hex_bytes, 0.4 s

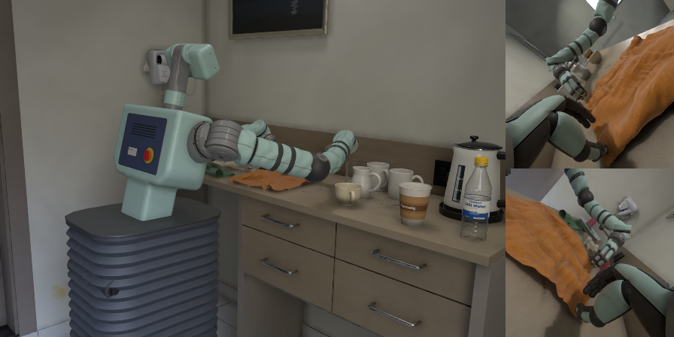R 244 389 1817, -13 96 25, -64 -27 72, 19, tips 14 26 102, 17 55 104, 3 60 104. L 129 390 1938, 24 96 -15, -66 27 70, 35, tips 12 -15 105, 18 -62 105, 4 -63 105. Base. Camera 1259, 0 20 98, 100 -2 0

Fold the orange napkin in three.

7F189B7C295281878F9457F47AC8187FF83D81180081780A8157E579D6A18127DC94F7FA80D8068007D48048007EE805800800800
